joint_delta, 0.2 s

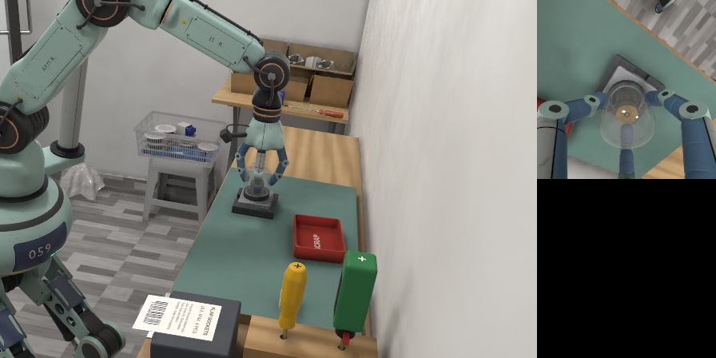R joints -28 22 82 -6 66 -87, 469 240 87, 0 0 -100, -44 90 0, 50, tips 0 -35 145, 31 17 147, -25 15 146. Torso joints 159. Base. Camera 980 -694 606, -42 80 -43, 85 51 12

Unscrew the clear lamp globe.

R499498504494496229485t500519493i472479485m525490488 B500500500
